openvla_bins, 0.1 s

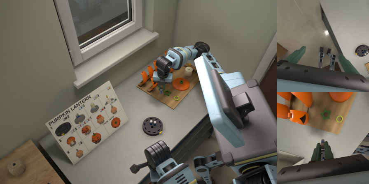R 144 -23 1452, 1 64 77, 99 12 -11, 12. L 67 345 957, 1 64 76, -5 -76 64, 110. Base. Camera 1262, -1 -64 -77

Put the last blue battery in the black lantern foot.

121 147 117 128 130 130 20 128 128 128 128 128 128 255 128 128 128
